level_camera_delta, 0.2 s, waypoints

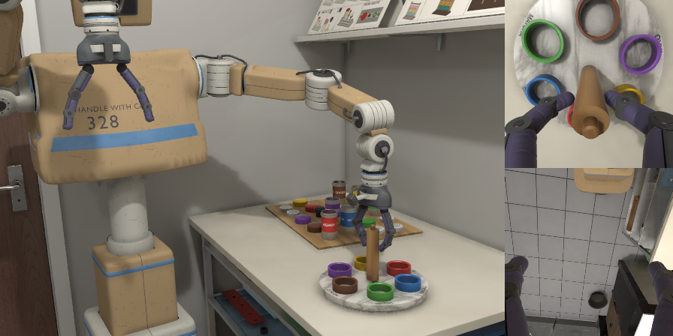R -264 99 962, 0 100 0, 88 0 48, 126, tips 0 -74 146, 0 74 147. L 271 452 1203, -1 100 0, -63 -1 78, 31, tips 0 24 146, 0 -23 146. Base. Camera 568, -1 21 98, 100 4 0

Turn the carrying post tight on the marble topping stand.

R500500500500500500500 L500501500500549499493t500497500i500504500 B500500500
